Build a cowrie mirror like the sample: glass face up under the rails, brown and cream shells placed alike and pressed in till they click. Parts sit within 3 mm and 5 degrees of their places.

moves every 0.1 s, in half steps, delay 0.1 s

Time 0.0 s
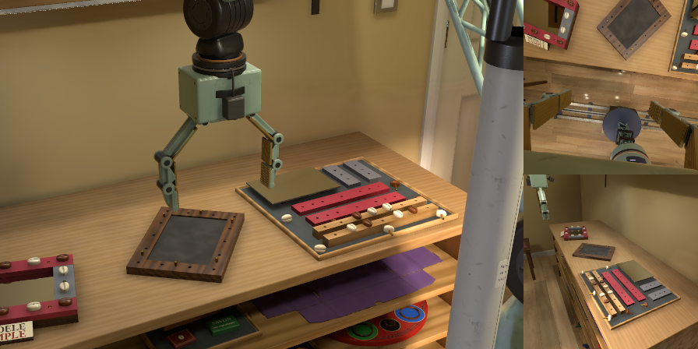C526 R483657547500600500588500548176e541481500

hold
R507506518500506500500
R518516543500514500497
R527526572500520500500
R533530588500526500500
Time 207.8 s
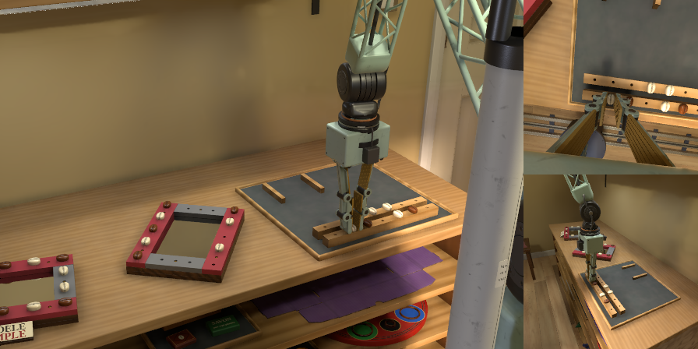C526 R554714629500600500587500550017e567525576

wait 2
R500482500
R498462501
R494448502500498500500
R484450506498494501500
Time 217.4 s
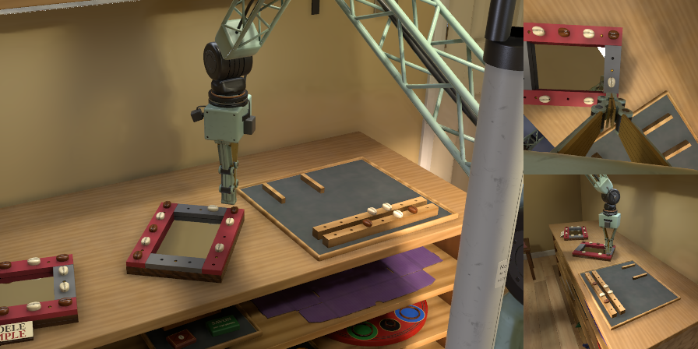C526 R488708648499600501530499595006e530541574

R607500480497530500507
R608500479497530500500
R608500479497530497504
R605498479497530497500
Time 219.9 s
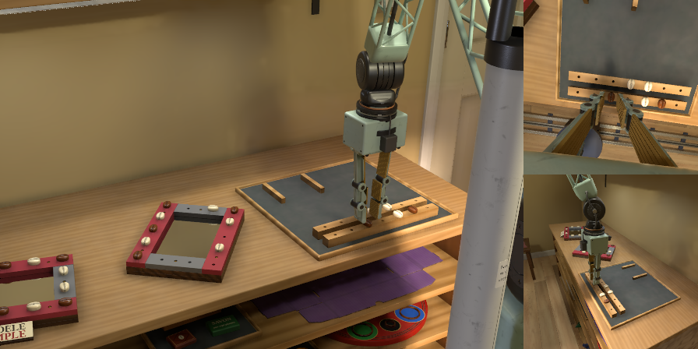C526 R564711635500600500587500549031e575525578

R500514500
hold
R500500500
R500500500502500499483
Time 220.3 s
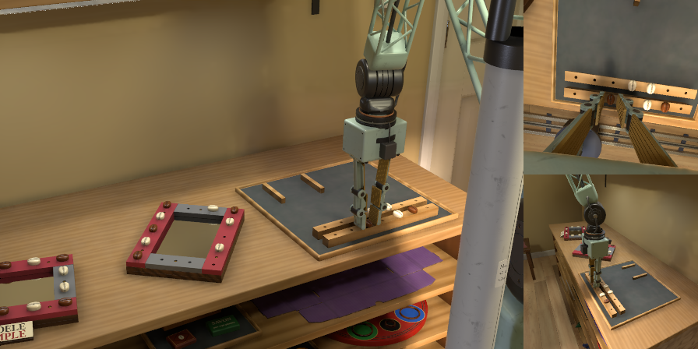C526 R564714635500600500587500550031e575526579

hold
R500500500500500500500
hold
hold
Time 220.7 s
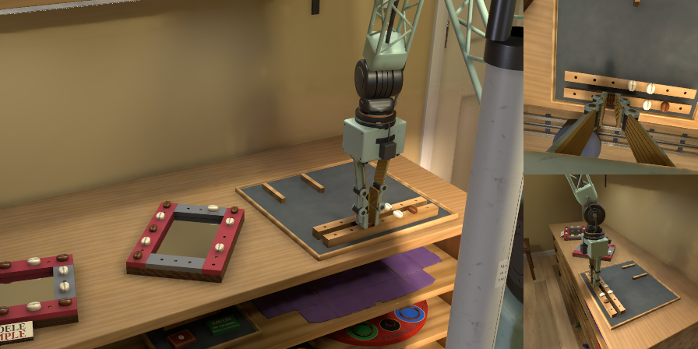C526 R564714635500600500587500550018e575526579

hold
R500500500500500500494
hold
hold
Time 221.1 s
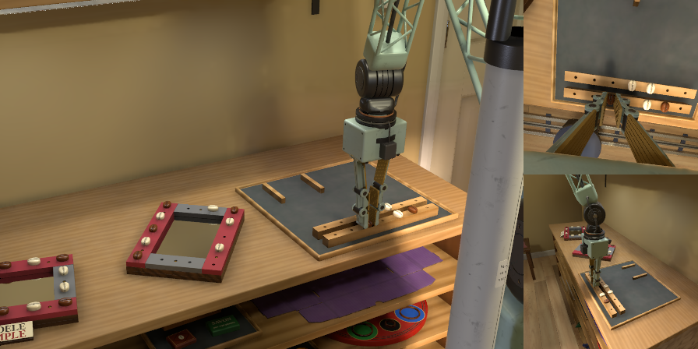C526 R564714635500600500587500550017e575526579

R499482498
R499464498
R496450498500502500500
R486452499500504500500
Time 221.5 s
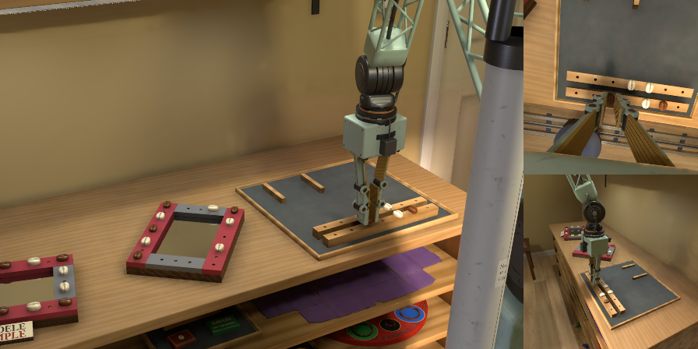C526 R564709635500600501587500550017e575521575

R452464493498512501500
R420478489500518500500
R397494487499522498500
R389498484499524498500
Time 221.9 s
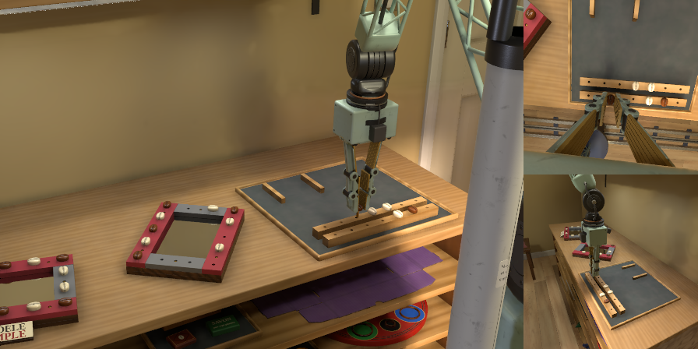C526 R552702633500600501591500541017e566519571

R389502484498526501500
R389500484500526503500
R391500483501526504500
R388500482501526504500
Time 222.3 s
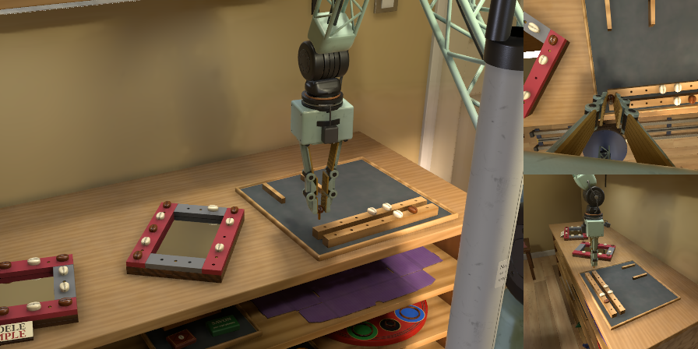C526 R529702629502600500597498523017e551520567

R388500485500526503500
R389500484500524503500
R389502484500524503500
R391500483501526504500
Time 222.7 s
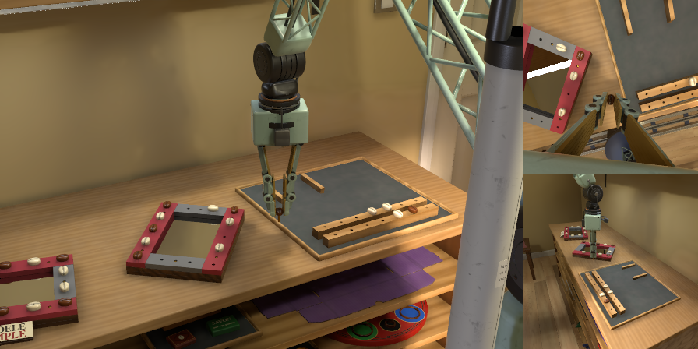C526 R505702626502600500600498505017e536524563

R393500486501524504500
R402502486501522504500
R428508490500516503500
R459514495500510503500
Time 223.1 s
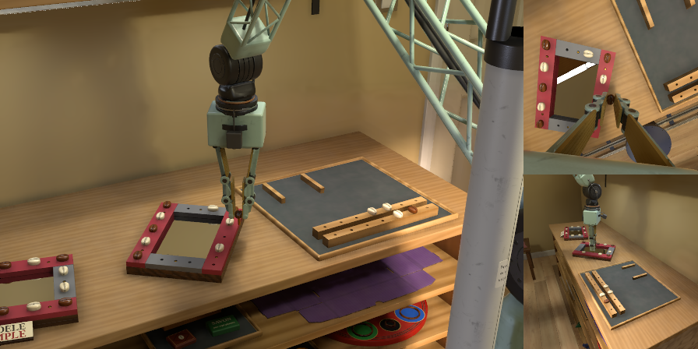C526 R484702622502600500599499487017e525528559

R483514499
R497512500
hold
R503504500
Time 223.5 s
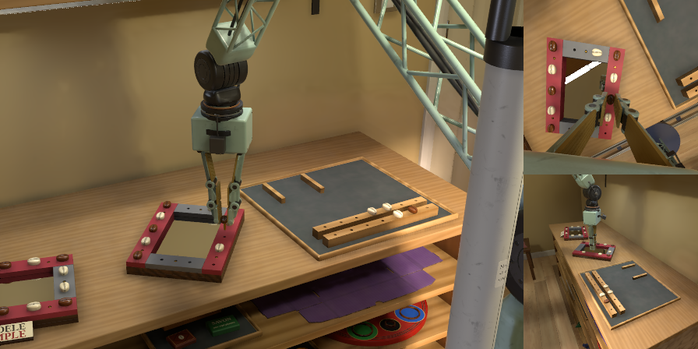C526 R481705622500600500599500485017e524529560

hold
R500502500
hold
hold
R499502493
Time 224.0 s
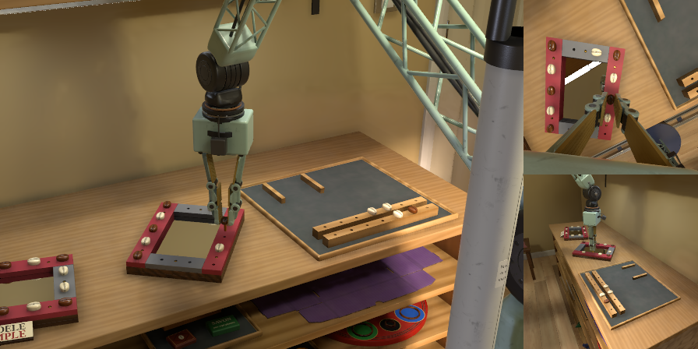C526 R481705622500600500599500485017e524530560

R498506486
R498512488
R499520496
R500526500498500501500
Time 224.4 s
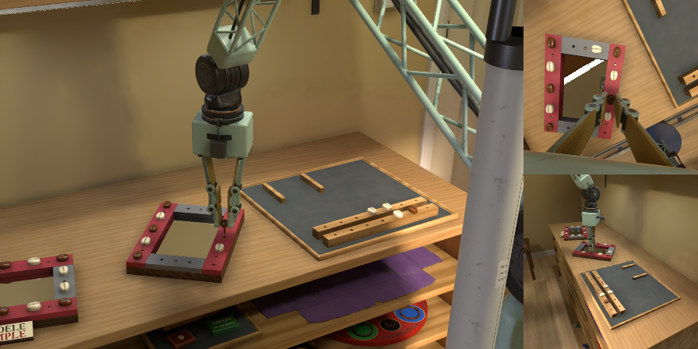C526 R480707620500600501599500485017e522530560

R500530500
R500524500
R500520500500500500510
R500510500500500500508
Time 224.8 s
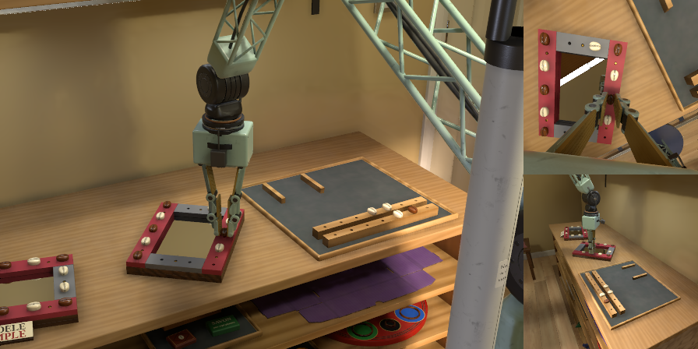C526 R480713620500600500599500485017e521534562

hold
hold
hold
hold
